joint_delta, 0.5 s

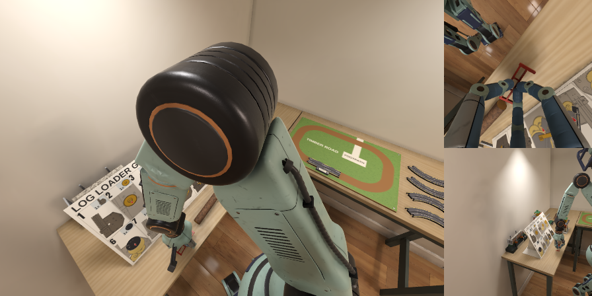R joints -40 24 135 -16 16 20, 244 226 51, 1 1 -100, 82 58 1, 4, tips 0 -17 146, 5 3 146, -7 3 146. Torso joints 289. Base. Camera 42 174 719, 59 -31 -74, -46 -89 0

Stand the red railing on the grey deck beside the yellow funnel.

R496453499536548466496t500508496i490494494m510495494
